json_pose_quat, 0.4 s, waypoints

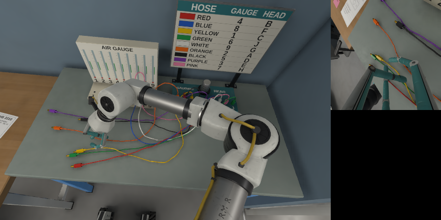R 466 88 54, -13 49 -86, 22 -83 -51, 44, tips 0 53 154, 14 8 200, -14 8 199. Base. Camera 236 -191 692, 54 -1 -84, 7 -100 6
{"arm": {"position": [0.466, 0.088, 0.054], "rotation": [0.262, -0.957, -0.123, 0.035], "gripper": 0.044, "thumb": [0.000, 0.053, 0.154], "index": [0.014, 0.008, 0.200], "middle": [-0.014, 0.008, 0.199]}, "base": [0.000, 0.000, 0.000]}

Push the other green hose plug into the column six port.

{"arm": {"position": [0.454, 0.103, 0.043], "thumb": [0.000, 0.054, 0.154], "middle": [-0.013, 0.009, 0.199]}, "base": [0.000, 0.001, 0.000]}
